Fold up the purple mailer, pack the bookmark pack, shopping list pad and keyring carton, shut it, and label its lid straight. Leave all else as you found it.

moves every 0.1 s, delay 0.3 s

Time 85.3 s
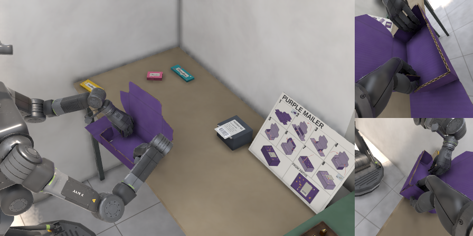C542 R465840555500600502431498573005t517544618i521563623m504565623r488570621l472569609e442808479 L441844607512597521414499551000t516463623i521450623m505451624r488450620l473448609e342817616

R498499505501500502500t503523488r500497500l500494500
R499499505502500503500t503525487i499481494m501491498r500497500l500494500
R499499504503500503500t503528485i499481493m501491497r500497500l500495500
R499499504504500503500i499481492m501491497r500497499l500496500
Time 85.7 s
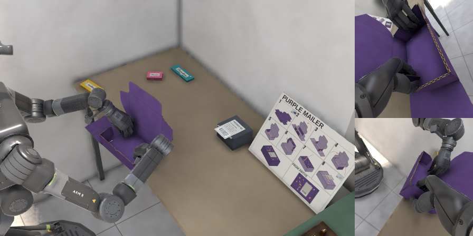C542 R465840555498600503431496573003t517543619i521561624m504562623r488566621l472567609e441808480 L441844607512597522414499551000t516463623i521450623m505451624r488450620l473448609e342817617

R500499504503500503500t504529484r500497499
R500498505503500503500
hold
hold
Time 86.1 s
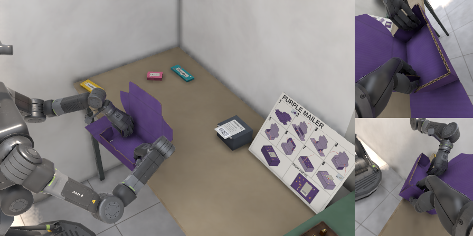C542 R465839555494600507431491572003t517543620i521560625m505561624r488562620l472562610e441808479 L441844607512597522414499551000t516463623i521450623m505451624r488450620l473448609e342817617

hold
R501500506494499508500t502522489i500484494m500493497r500499500l501497499
R502501507487498515500t501515493i500489496m500495498r500500501
R503502508482498518500t500509496i500492497m500497498r500501501l500498500
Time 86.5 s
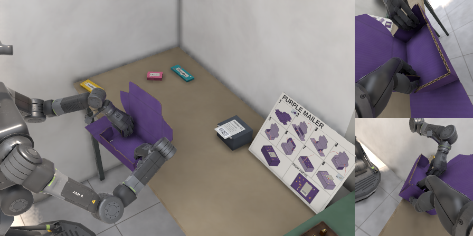C542 R465839555492599508431489572003t517543620i520560625m505561624r488562620l472562610e441808479 L441844607512597522414499551000t516463623i521450623m505451624r488450620l473448609e342817617

R503504508482498518500t499507498i500494498m500498499r500500501l499500500
R503505507483498517500t498505499i500496499m500499500
R503505507484498516500t498504499i500497499r500499500l500499500
R502506505488499512500t498502499i500498499m500500501l500499500
